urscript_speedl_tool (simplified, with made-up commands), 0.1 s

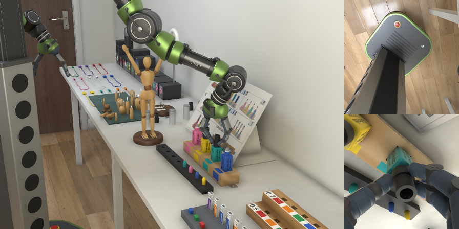R 160 581 1342, 6 100 -4, 92 -7 -38, 14, tips 0 -16 144, 12 15 146, -12 16 146. L -528 453 1773, 0 100 0, 100 0 0, 126, tips 0 75 145, 12 -74 147, -12 -74 147. Base. Camera 697, 0 34 94, 100 -1 0

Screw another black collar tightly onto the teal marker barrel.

right: speedl(in_tool([0.000, 0.000, 0.000, -0.02, -0.15, 2.14]), a=5)
right: rq_move(255)
right: set_thumb([0.000, 0.000, 0.000])
right: set_index([0.000, 0.000, 0.000])
right: set_middle([0.000, 0.000, 0.000])
left: speedl(in_tool([0.000, 0.000, 0.000, 0.00, 0.00, 0.00]), a=5)
left: rq_move(0)
left: set_thumb([0.000, 0.000, 0.000])
left: set_index([0.000, 0.000, 0.000])
left: set_middle([0.000, 0.000, 0.000])
set_base([0.000, 0.000, 0.00])
